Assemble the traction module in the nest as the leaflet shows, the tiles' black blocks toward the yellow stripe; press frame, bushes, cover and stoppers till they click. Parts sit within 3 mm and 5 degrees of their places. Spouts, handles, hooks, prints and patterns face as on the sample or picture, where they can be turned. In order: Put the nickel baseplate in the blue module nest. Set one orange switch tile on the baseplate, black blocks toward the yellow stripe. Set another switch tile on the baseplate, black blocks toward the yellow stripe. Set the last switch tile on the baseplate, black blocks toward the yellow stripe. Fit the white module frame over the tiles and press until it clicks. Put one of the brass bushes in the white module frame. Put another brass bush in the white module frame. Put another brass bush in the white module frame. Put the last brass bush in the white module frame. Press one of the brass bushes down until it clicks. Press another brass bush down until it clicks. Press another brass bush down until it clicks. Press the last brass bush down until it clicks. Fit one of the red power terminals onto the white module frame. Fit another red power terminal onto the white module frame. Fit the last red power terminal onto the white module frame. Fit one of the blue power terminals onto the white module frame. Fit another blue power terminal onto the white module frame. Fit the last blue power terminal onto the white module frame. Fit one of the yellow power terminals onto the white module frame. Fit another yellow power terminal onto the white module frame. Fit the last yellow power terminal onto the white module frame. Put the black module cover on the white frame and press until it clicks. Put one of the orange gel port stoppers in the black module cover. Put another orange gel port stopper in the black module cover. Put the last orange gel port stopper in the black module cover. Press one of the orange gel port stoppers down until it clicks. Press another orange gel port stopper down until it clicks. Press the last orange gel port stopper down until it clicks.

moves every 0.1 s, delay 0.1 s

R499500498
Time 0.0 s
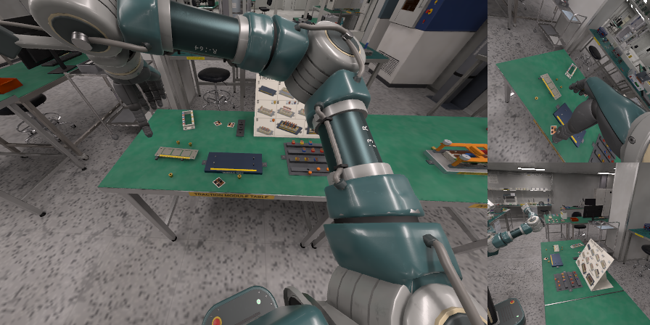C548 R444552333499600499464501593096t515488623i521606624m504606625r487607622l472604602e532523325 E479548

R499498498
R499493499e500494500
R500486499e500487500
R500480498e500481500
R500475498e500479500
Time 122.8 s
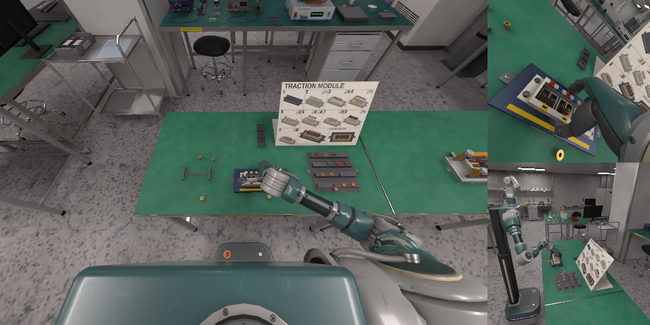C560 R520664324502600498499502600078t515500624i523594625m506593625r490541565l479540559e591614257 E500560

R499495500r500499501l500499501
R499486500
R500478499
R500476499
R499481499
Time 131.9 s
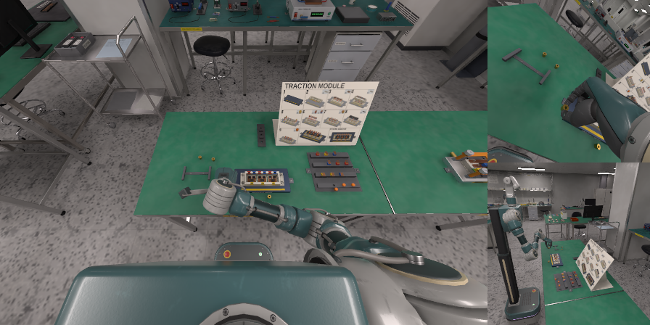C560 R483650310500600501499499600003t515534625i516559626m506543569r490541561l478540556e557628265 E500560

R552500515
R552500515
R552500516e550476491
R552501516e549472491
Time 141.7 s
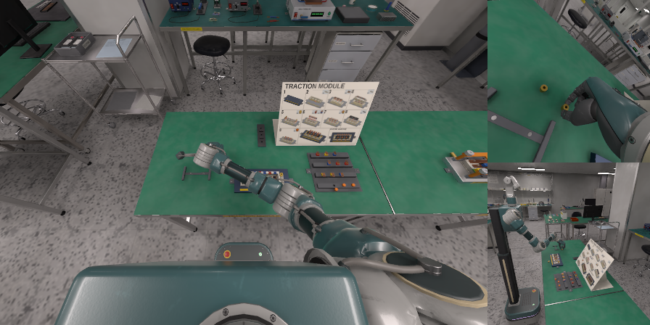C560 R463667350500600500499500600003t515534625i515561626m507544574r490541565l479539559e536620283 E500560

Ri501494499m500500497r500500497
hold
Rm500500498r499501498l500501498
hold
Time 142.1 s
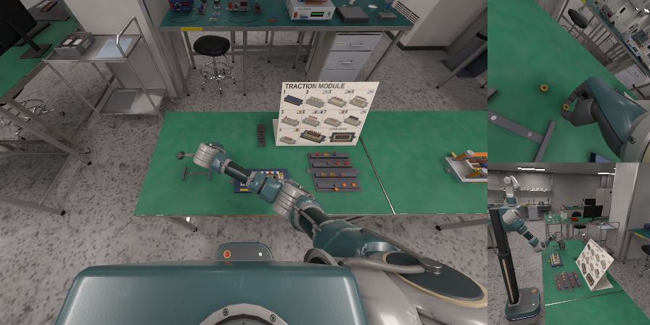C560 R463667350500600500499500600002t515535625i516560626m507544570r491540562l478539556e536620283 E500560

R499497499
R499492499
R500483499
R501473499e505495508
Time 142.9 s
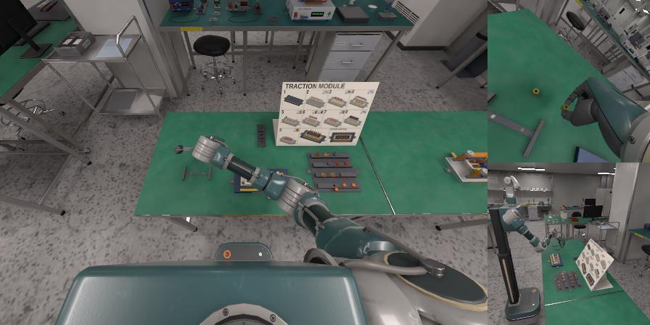C560 R469653348500600500499500600002t515535625i516560626m507544569r490541561l478540555e545619285 E500560

R549494479e547505483
R551498478e550503479
R553500478e551499476
R553501478e552495474
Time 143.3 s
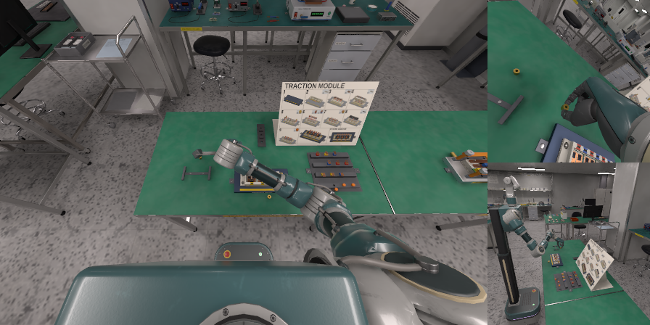C560 R487651341500600501499499600002t515535625i516560626m507544569r490541561l478540555e560620279 E500560

R553501478e552492473
R552501477e552488471
R552500478e551482469
R552500478499500500500e551476468
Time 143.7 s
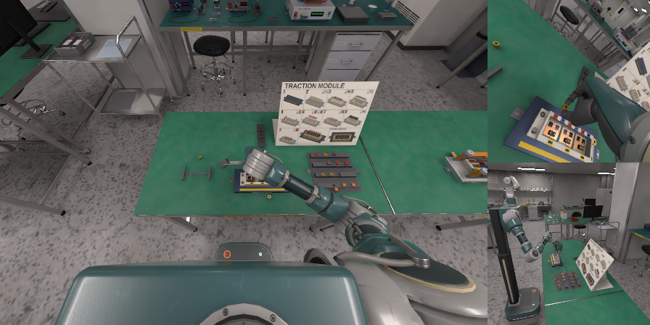C560 R509651332500600501499499600002t515535625i516560626m507544569r490541561l478540555e581617268 E500560

R551501478e549472468
R549503479e546468468
R545506481
R539510483
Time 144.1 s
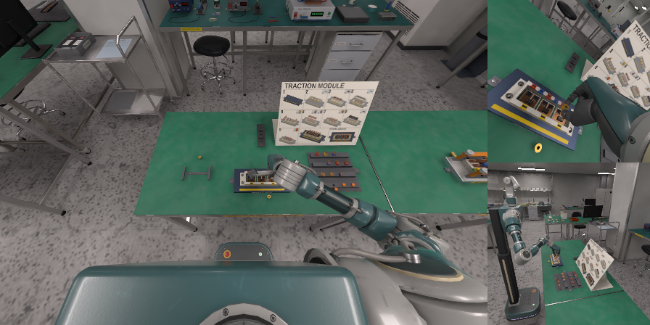C560 R530651324500600500499500600002t515535625i516560626m507544569r490541561l478540555e600606255 E500560

R528514487
R514518493
R504516498
hold
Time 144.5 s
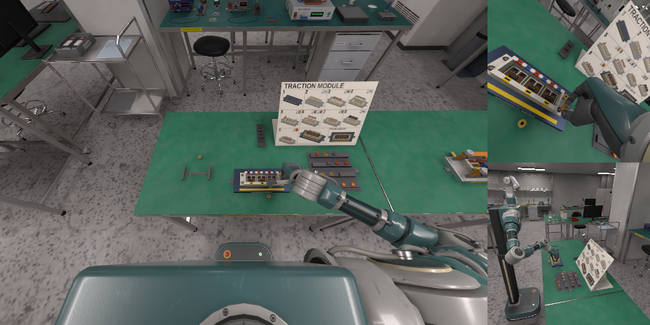C560 R542658319500600500498500600002t515535625i516560626m507544569r490541561l478540555e609598246 E500560

hold
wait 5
R499500499
hold
R498500498501500500500
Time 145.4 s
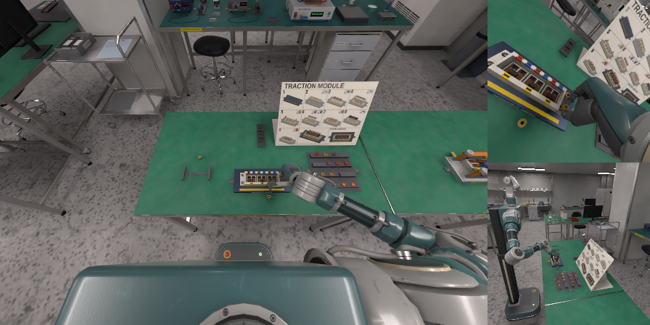C560 R542659319500600500499500600002t515535625i516560626m507544569r490541561l478540555e609598246 E500560

R497500498503500501500
R497502498503500501500
R499505498
R499504499501500500500
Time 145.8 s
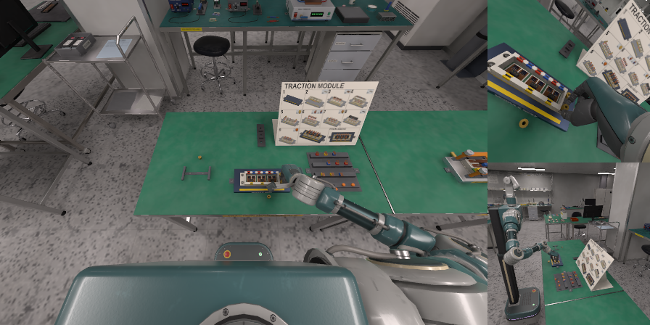C560 R541660319499600503499497600002t515535625i516560626m507544569r490541561l478540555e609599245 E500560

R499502499
hold
hold
Rt501505499m500500499
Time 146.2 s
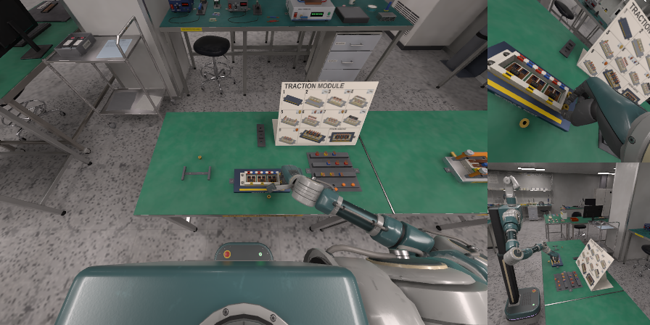C560 R541661319499600503499497600002t515535625i516560626m507544569r490541561l478540555e609599244 E500560

Rt500502500i500498500
Rt500499500i500501500m500500501
Ri500501500m500500501
Rt500498500i500502500
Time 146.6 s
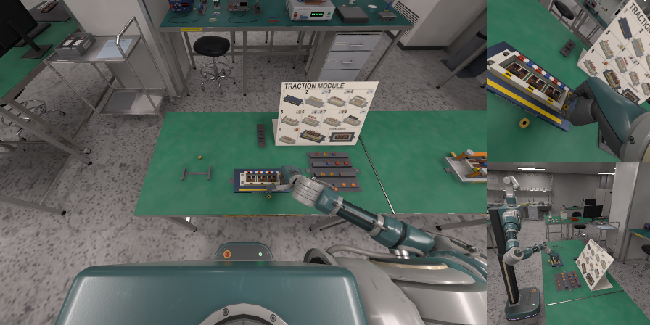C560 R541661319499600503499497600004t515534625i516562626m507544569r490541561l478540555e609599244 E500560

Rt500498500i500502500
Rt500495500i499505500r500500501l500500501
Ri499504499m500500502r500500502l500500502
Rt500497499i499502499m500499503r500499503
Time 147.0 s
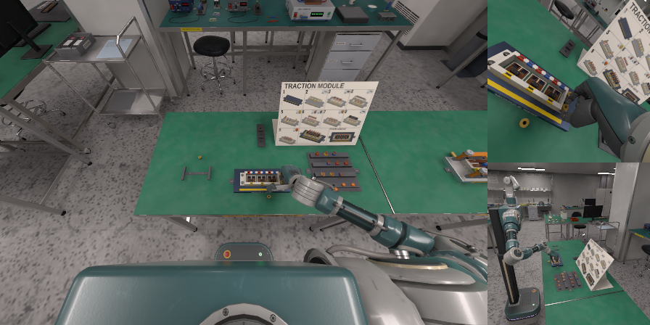C560 R541661319499600503499497600009t515530625i515565626m507544569r490541561l478540555e609599244 E500560

Rm500499503r500499503l500500502
Rm499500502r500499503
Ri500499500m499501502r500500502
Rl501500501
Rm500500501r500500501
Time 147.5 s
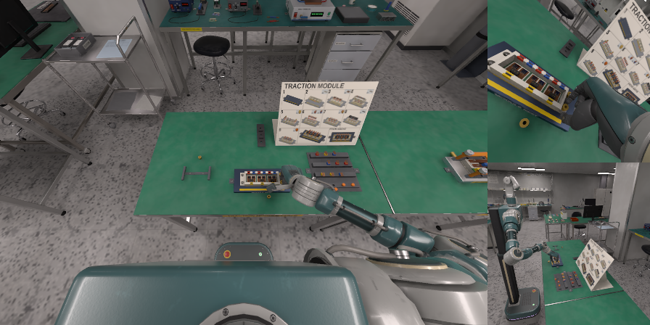C560 R541661319499600503499497600011t515528624i515566625m506544574r490540565l478540558e609599244 E500560

hold
R499498499t500497500i500502500l500499501
R497492500
R494484501i500502500
R481481506
R466484512l501500500
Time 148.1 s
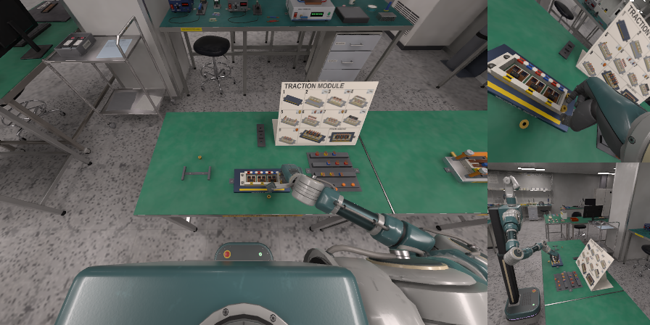C560 R540657319499600503499497600015t514526624i515567625m506544574r490540566l478539559e607600246 E500560

R453489516e466532530
R448494518499500499500
R446497519
R445498519
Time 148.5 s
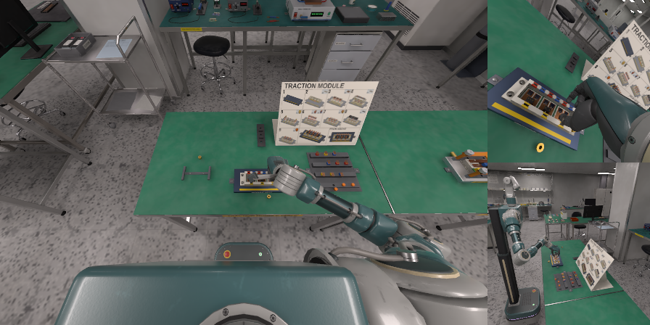C560 R522653326499600502499498600015t514526624i515567625m506544574r490540566l479539559e591614259 E500560

R444499519
R444499519500500500500e449515531
R444499519e449509531
R444499520
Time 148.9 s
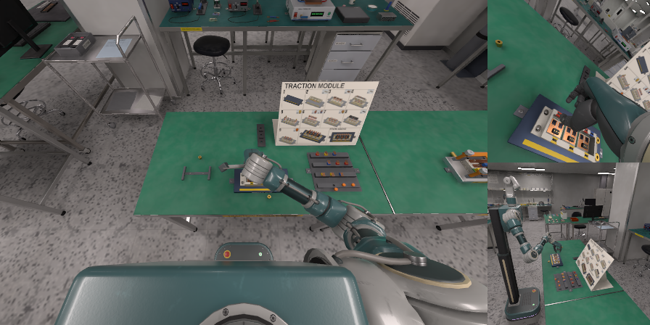C560 R502653333499600502499498600015t514526624i515567625m506544574r490540566l479539559e574620268 E500560

R444499520500500500500
R443499519
R444499519500500500500
R445499519e448490522
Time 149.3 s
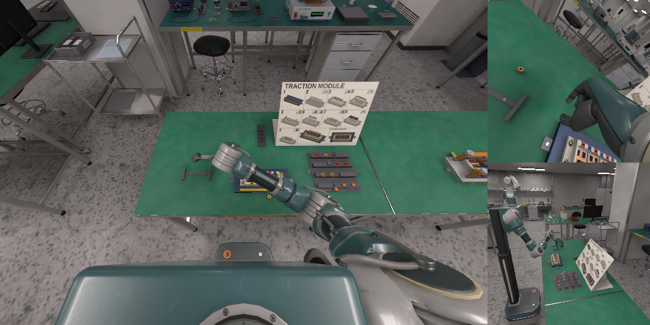C560 R480653341500600501499499600015t514526624i515567625m506544574r490540566l479539559e553622279 E500560

R447500518500500500500e452486521
R449503517e458479525
R455508514e465475526
R462511513500500500500e470474524
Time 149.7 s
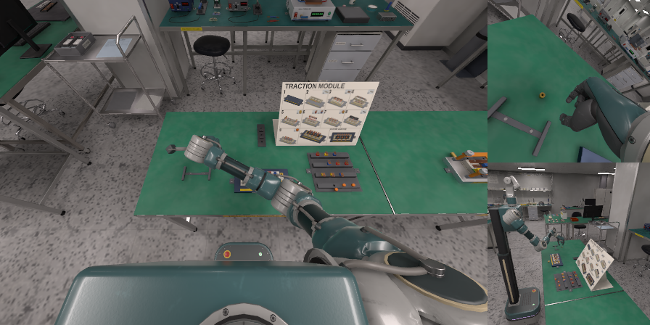C560 R458654349500600500499500600015t514526624i515567625m506544574r490540566l479539559e533616287 E500560

R475515509e480480516
R487517504e490487510
R497513500e498494505
hold
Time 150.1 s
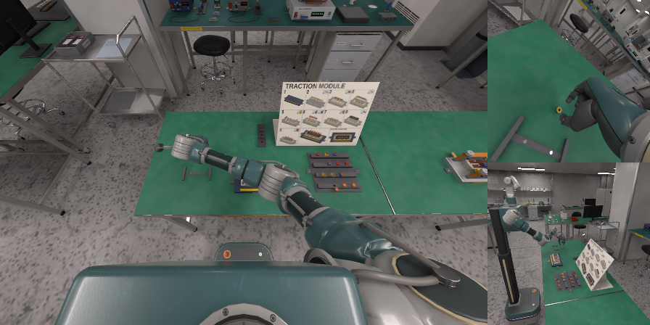C560 R447660353501600500499500600015t515526624i515567625m506544574r490540566l479539559e524608294 E500560

hold
hold
R500500499
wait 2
R501500499
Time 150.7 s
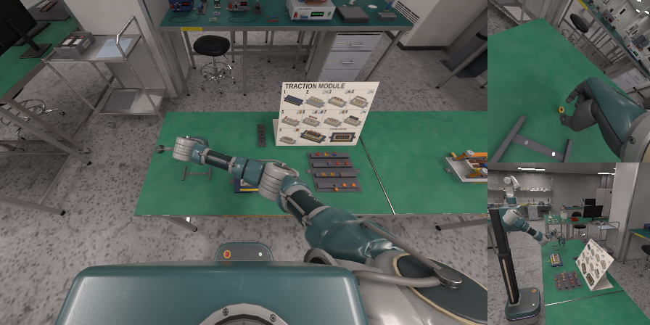C560 R447661353500600500499500600015t515526624i515567625m506544574r490540566l479539559e524607295 E500560

hold
hold
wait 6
R500506499e499497503
R500513499e499494505
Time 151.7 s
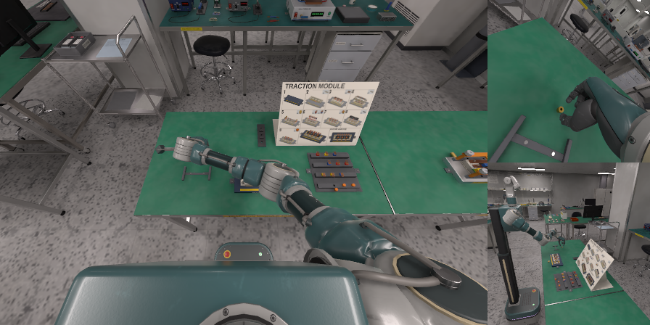C560 R447661353500600500499500600015t515526624i515567625m506543574r490540566l479539559e524607295 E500560

R500515500e499494505
R500512500e499496504
R499507499
hold
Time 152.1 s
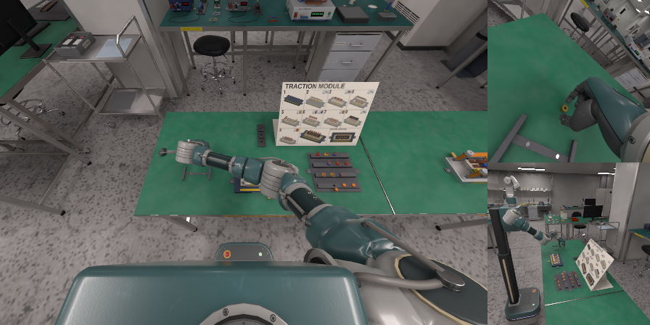C560 R447666353500600500499500600015t515526624i515567625m506544574r490540566l479539559e524606297 E500560

hold
hold
Rt500504500i500495500
hold
Rt500504500i500495500
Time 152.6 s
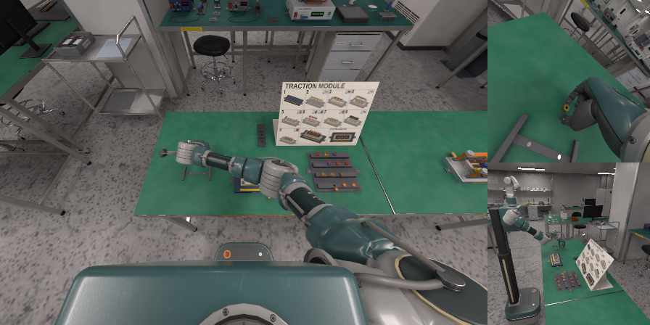C560 R447667353500600500499500600010t515528624i515564626m506543574r490540566l479539559e524606297 E500560

Rt500504500i500495500
Ri500495500
Rt500503500i500494500
Rt501500500i500498499
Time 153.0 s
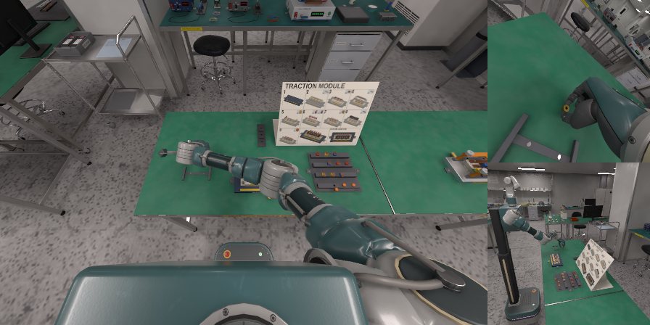C560 R447667353500600500499500600005t515531624i516560626m506543574r490540566l479539559e524606297 E500560

Rt501504499i501496498m500500499r500500498l500500499
Rm500500497r500500497l500500498
Rt500505499i501496499r500500497l500500497
Rm500500497r500500497
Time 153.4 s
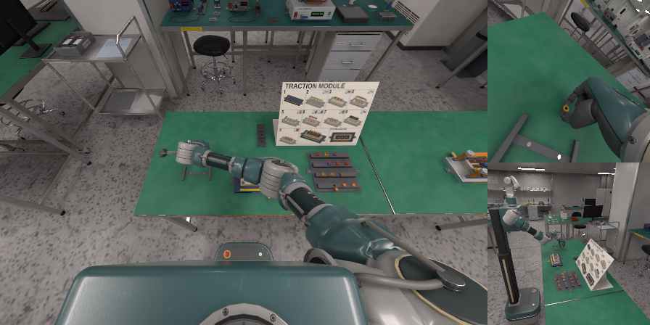C560 R447667353500600500499500600004t515531624i516558625m506544572r490540564l479539558e524606297 E500560

Rm500500497r500501498l500501498
Ri500496499r500501498
R500497499
R500492499e502495505
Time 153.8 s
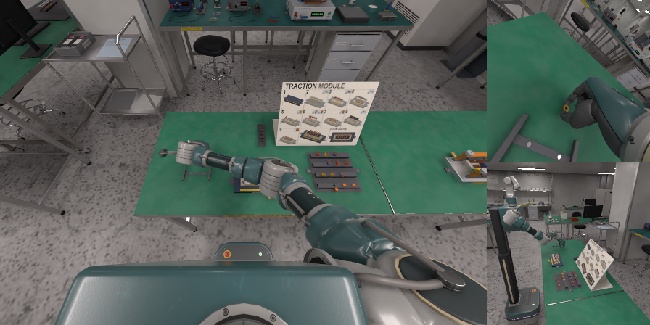C560 R447667353500600500499500600004t515532624i516558625m506544569r490541561l478540555e524606297 E500560

R500484499e505488511
R501475499e507479518
R506470496e514479519
R516470491e524486514
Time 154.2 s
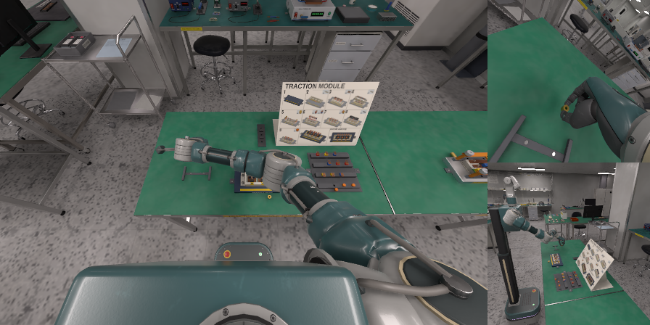C560 R448658353500600500499500600004t515532624i516558625m506544569r490541561l478540555e527599303 E500560

R529477485e535496507
R539486480e544502501
R546494477e549505497
R548499476e550507492
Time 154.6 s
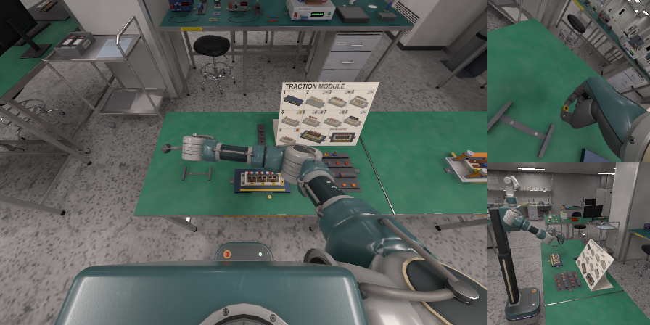C560 R460652347500600501499499600004t515532624i516558625m506544569r490541561l478540555e539599304 E500560

R548500475e550510486
R548501475
R548501475
R547501476
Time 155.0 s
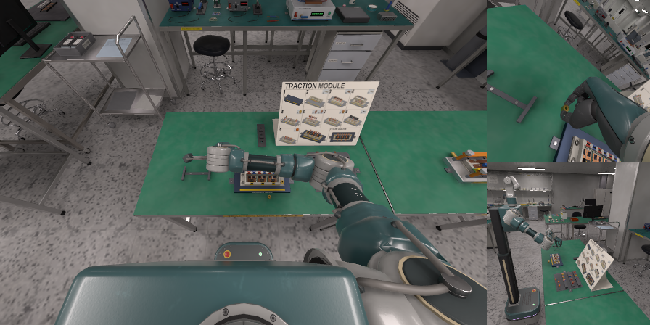C560 R479651337500600501499499600004t515532624i516558625m506544569r490541561l478540555e559602300 E500560

R542505478e543496482
R536510481
R525515486
R511518493
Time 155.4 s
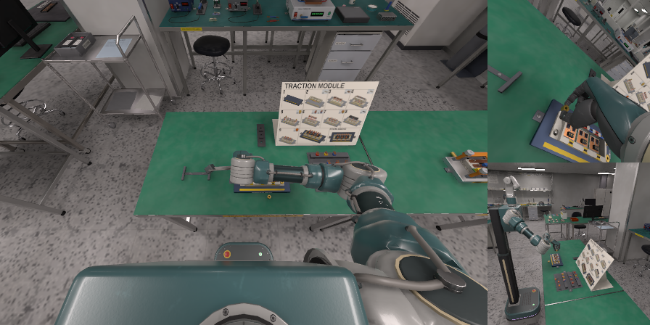C560 R496654329500600500499500600004t515532624i516558625m506544569r490541561l478540555e577601292 E500560

R502515498
R499508499
hold
R499500499
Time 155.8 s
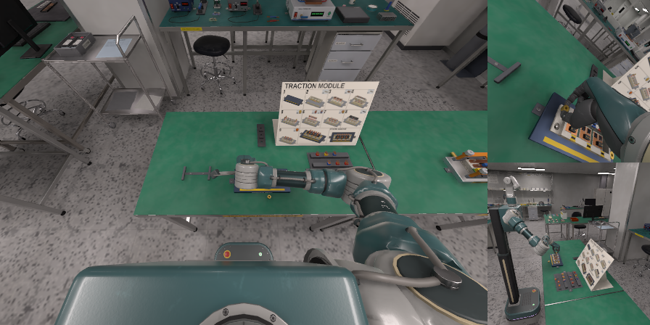C560 R498659328500600500499500600004t515532624i516558625m506544569r490541561l478540555e580602289 E500560

hold
Rt499504499m500500499
hold
hold
hold
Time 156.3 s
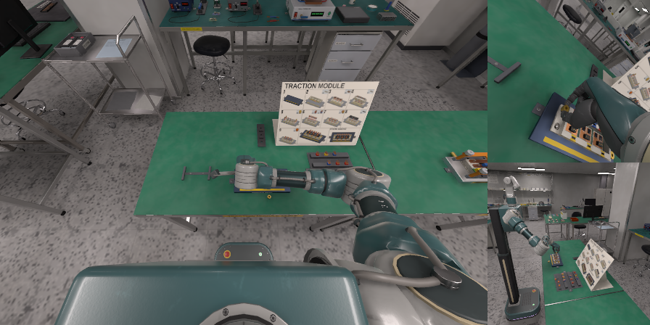C560 R498659328500600500499500600004t515532624i516558625m506544568r490541561l478540555e579603289 E500560

hold
R501501499
R502503499499500500500
R502505499
R500505500
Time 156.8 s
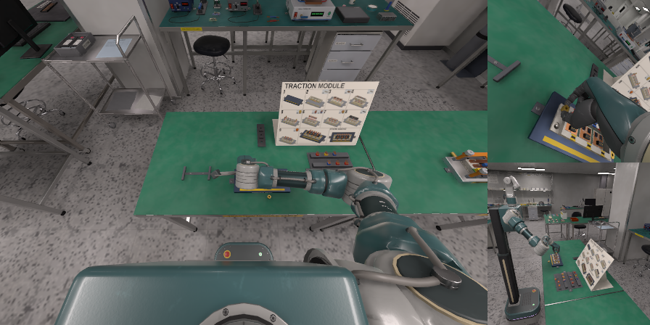C560 R498660328500600499499501600004t515532624i516558625m506544568r490541561l478540555e580603288 E500560

hold
hold
hold
hold
hold
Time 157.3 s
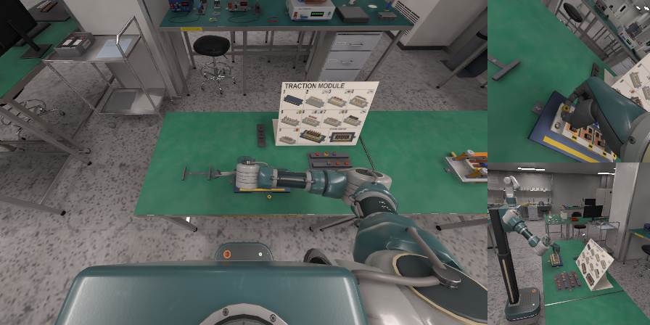C560 R498661328500600499499501600004t515532624i516558625m506544568r490541561l478540555e580603288 E500560

Rt500502499i500498499
Rt501500500i500499500
Rt500499500i500501500
Rt500498500i500502500
Rt500498500i500503500
Rt500497500i500503500
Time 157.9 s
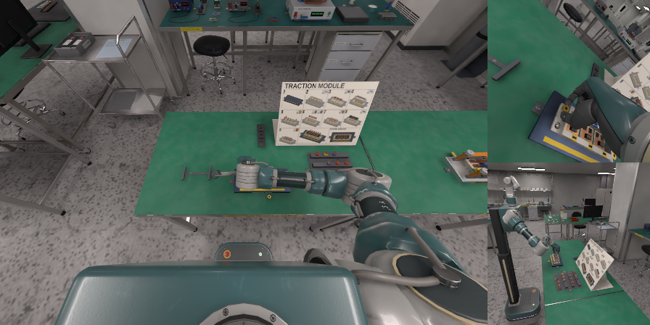C560 R498661328500600499499501600006t515530624i516559625m506544568r490541561l478540555e580603288 E500560

Rt500498500i499505500m500500502r500500502l500500502
Rt500499500m500499503
Rm500499504r500499503
Rm500500502r500500502l500500501
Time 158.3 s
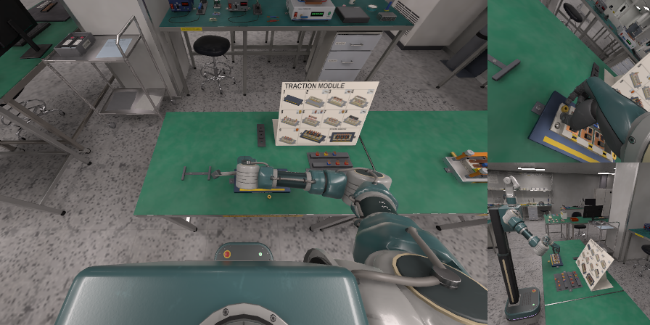C560 R498661328500600499499501600011t515528624i515564625m506543570r490541563l478540557e580603288 E500560

Rm500500502r500500502l500500501
Rm500501502r500500502
Rl501500501
hold
Rl500499501
R499496499l500499501
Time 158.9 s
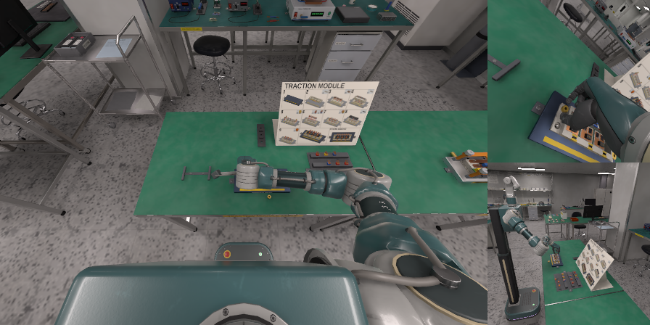C560 R498661328500600499499501600012t515528624i515565626m506544574r490540566l479540559e580603288 E500560

R499490499
R500485499
R500483499e502492506
R499486499
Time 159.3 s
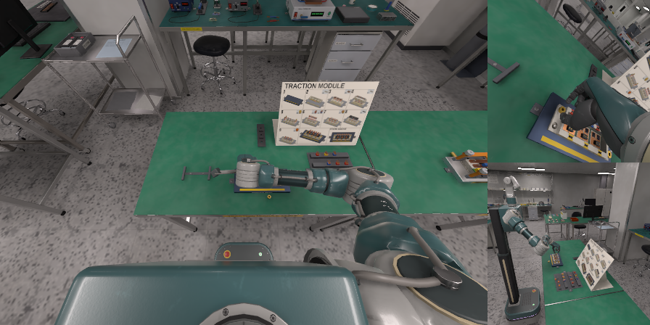C560 R499657328500600499499501600012t515528624i515565626m506544574r490540566l478539559e580602289 E500560

hold
hold
hold
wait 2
B500493500
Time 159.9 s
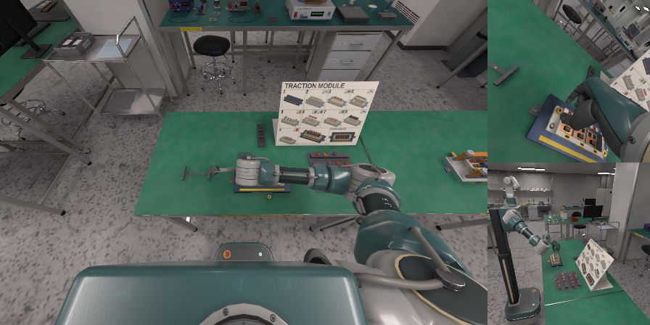C560 R498654328500600499499501600012t515528624i515565626m506544574r490540566l478539559e581600290 E500560

B500482500
R501499499 B501469500
B501459500
B501453500
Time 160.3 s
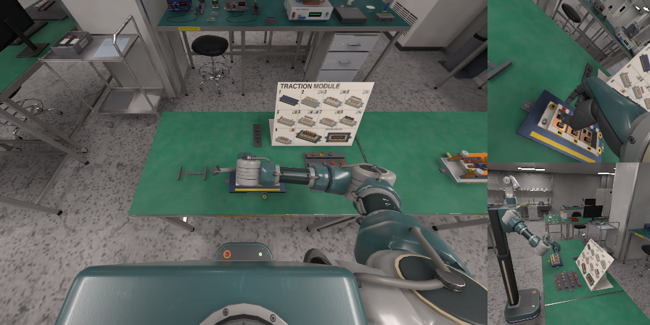C560 R499654328500600499499501600012t515528624i515565626m506544574r490540566l478539559e580600290 E500560

B500452500
B500457500
B500465500
B500477500
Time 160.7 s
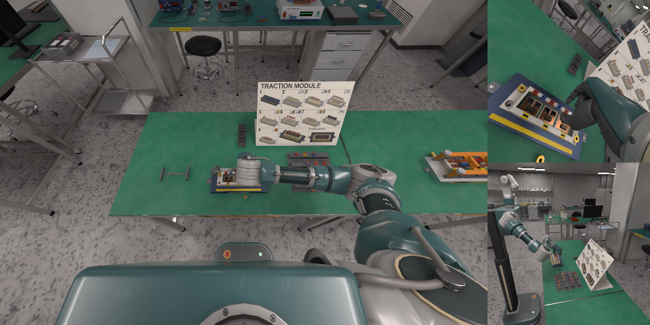C560 R498654328500600499499501600012t515528624i515565626m506544574r490540566l478539559e578600290 E500560

hold
hold
hold
R499500497500497500500t500498500i500502500 B500499500
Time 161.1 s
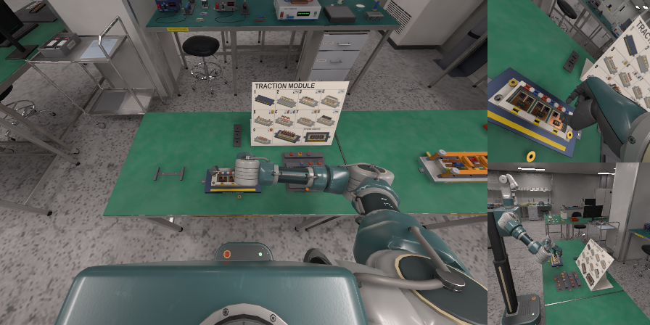C560 R498654328500600499499501600012t515528624i515565626m506544574r490540566l478539559e580600291 E500560

R502500494500494500500
R501499489500489500500i500502500
R498499486500485500500
R495499484500482500500
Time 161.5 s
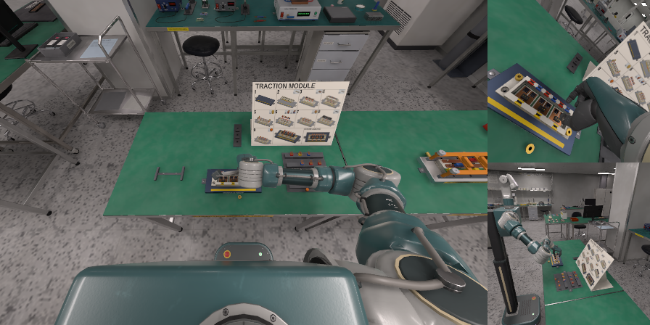C560 R498654325500600499485501599015t515526624i515567626m506544574r490540566l478539559e583599289 E500560

R495499483500481500500
R497500483500481500500
R497500483500481500500e514488498
R497500483500481500500e513487499
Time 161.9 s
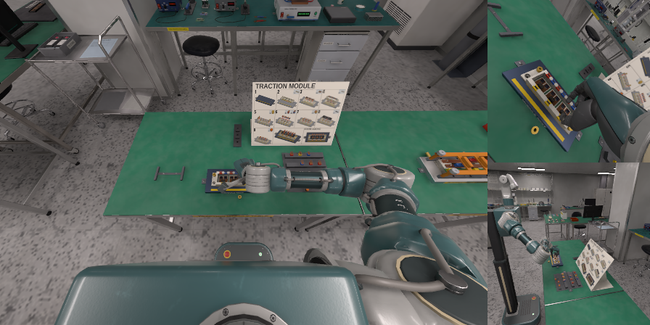C560 R497654318500600499459501591015t515526624i515567626m506544574r490540566l478539559e589595288 E500560

R496499484500481500500e512487500
R496499483500481500500
R496499483500481500500
R497500483500481501500
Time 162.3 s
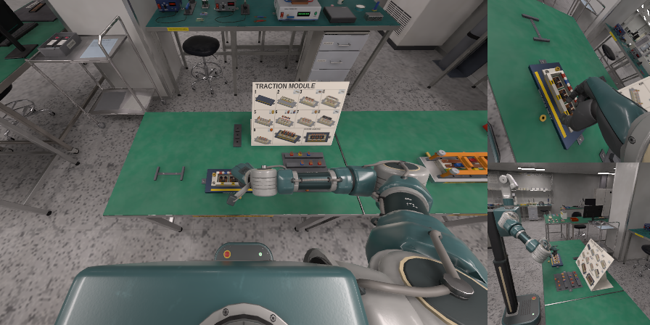C560 R496653313501600500439501579015t515526624i515567626m506544574r490540566l478539559e592592288 E500560

R497500484500482500500
R497501485500483500500
R496502486500484500500
R497506487500485500500
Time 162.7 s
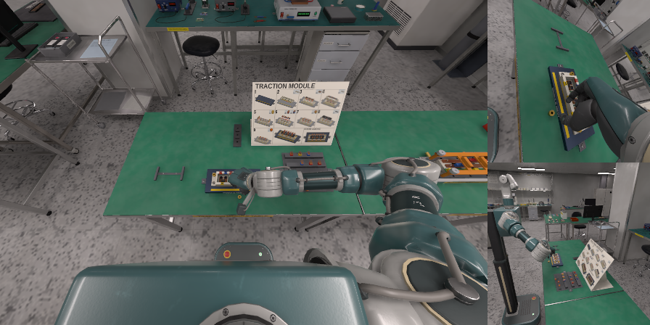C560 R495654307500600500421500561015t515526624i515567626m506544574r490540566l478539559e594588288 E500560

R498510489500488500500
R499515493500493500500e499499501
R499517497
R499512499
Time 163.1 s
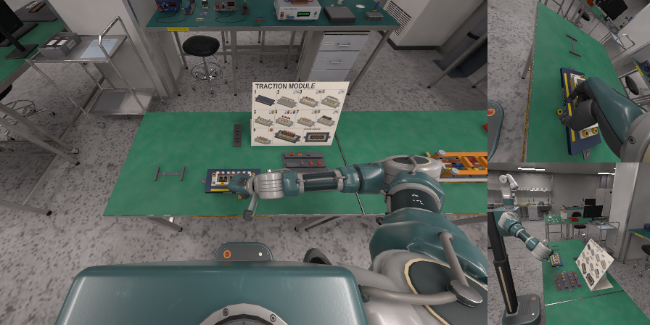C560 R494658303500600500413500549015t515526624i515568626m506544574r490540566l478539559e595587289 E500560

hold
R499500499500500500500
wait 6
R500504501
R502508502
